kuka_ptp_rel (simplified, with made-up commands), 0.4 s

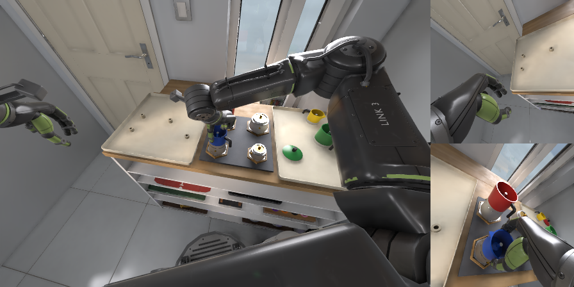R joints 107 22 -106 111 74 -100 131, 460 -100 113, 0 0 -100, 71 -71 0, 63, tips 14 7 124, 24 84 125, 6 85 125, -10 43 56, -22 42 51. L joints 103 77 -83 121 73 -83 54, 445 335 204, 1 -1 -100, -99 -17 0, 31, tips 16 -24 124, 23 -69 125, 6 -70 125, -10 -40 66, -21 -39 59. Torso joints 407. Base. Camera 97 -13 501, 62 -13 -77, -20 -98 0

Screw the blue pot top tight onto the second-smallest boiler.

R: PTP_REL {A1 3.83, A2 -10.32, A3 -8.05, A4 -17.52, A5 23.14, A6 -3.88, A7 26.08}
R: GRIP(47.8)
L: PTP_REL {A1 0.13, A2 -0.21, A3 0.07, A4 0.05, A5 0.04, A6 -0.27, A7 0.17}
L: GRIP(30.4)
